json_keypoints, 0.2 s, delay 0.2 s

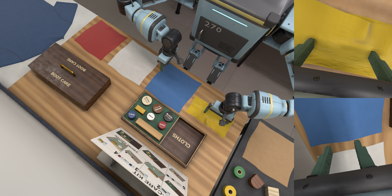R 359 -163 126, 1 0 -100, 100 -6 1, 45. L 404 219 14, 1 0 -100, -2 -100 0, 110. Base. Camera 926 45 969, -37 -19 -91, -56 82 6
{"right": {"points": [358.3, -163.7, 246.1, 327.0, -161.3, 125.8, 391.8, -165.2, 126.4]}, "left": {"points": [403.5, 218.8, 133.6, 402.5, 153.9, 13.5, 405.7, 283.9, 13.7]}, "base": [0.0, 0.0, 0.000]}

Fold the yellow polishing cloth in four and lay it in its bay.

{"right": {"points": [357.4, -156.6, 243.1, 324.7, -153.1, 122.8, 392.4, -159.3, 123.4]}, "left": {"points": [405.0, 219.0, 149.6, 403.3, 154.8, 29.1, 407.0, 284.8, 30.0]}}
